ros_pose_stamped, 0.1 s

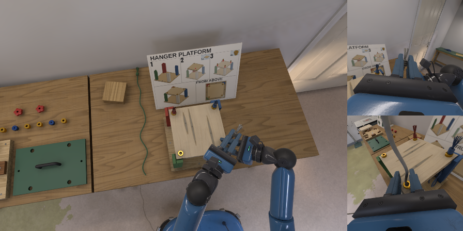R 536 -79 1060, 45 78 -44, 87 -50 0, 25. L 535 -91 1205, 73 -69 4, -69 -73 0, 14. Base. Camera 378 134 1940, 33 -4 -94, -15 -99 -1
right_pose: {position: {x: 0.5357, y: -0.0790, z: 1.0599}, orientation: {x: -0.733, y: -0.425, z: -0.459, w: 0.267}}
right_gripper: {position: 0.0254}
left_pose: {position: {x: 0.5347, y: -0.0914, z: 1.2052}, orientation: {x: 0.643, y: -0.257, z: 0.670, w: 0.267}}
left_gripper: {position: 0.0138}
base: {forward: 0.0000, left: 0.0000, turn_left: 0.000}

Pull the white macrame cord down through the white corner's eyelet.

right_pose: {position: {x: 0.5359, y: -0.0790, z: 1.0696}, orientation: {x: -0.733, y: -0.425, z: -0.458, w: 0.267}}
left_pose: {position: {x: 0.5346, y: -0.0913, z: 1.2053}, orientation: {x: 0.643, y: -0.257, z: 0.670, w: 0.267}}
left_gripper: {position: 0.0107}
